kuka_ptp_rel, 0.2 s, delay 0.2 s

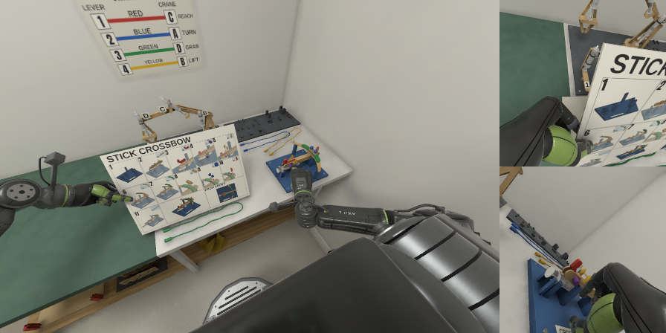R joints -5 60 -42 121 -43 -78 93, 408 -385 63, 49 -45 -74, 73 -26 64, 18, tips 15 24 124, 15 70 126, 6 43 74, -10 40 66, -21 39 59. L joints 54 54 -57 85 96 -62 47, 517 215 145, -32 -73 -61, -87 -4 50, 0, tips 16 -38 124, 17 -50 125, 6 -45 63, -10 -43 56, -22 -42 51. Torso joints 461. Base. Head -24 49. Camera 93 -32 627, 60 -27 -75, -41 -91 0

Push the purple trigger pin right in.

R: PTP_REL {A1 -0.60, A2 -0.78, A3 -0.27, A4 -4.25, A5 -7.63, A6 2.71, A7 8.66}
R: GRIP(17.8)
L: PTP_REL {A1 0.01, A2 -0.03, A3 -0.01, A4 -0.05, A5 0.00, A6 -0.01, A7 -0.02}
